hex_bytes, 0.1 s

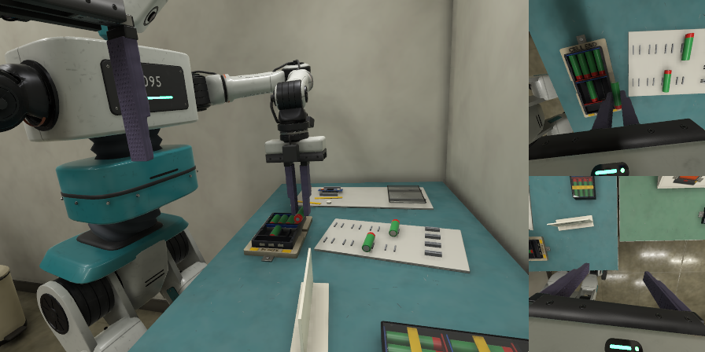R -166 31 247, 0 100 0, -46 0 -89, 128. L 61 244 654, 1 100 0, 93 -1 -37, 17. Base. Camera 329, -2 23 97, 99 10 0

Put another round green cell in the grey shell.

80080080080080080000080F6EC8348038037DEE94800800800
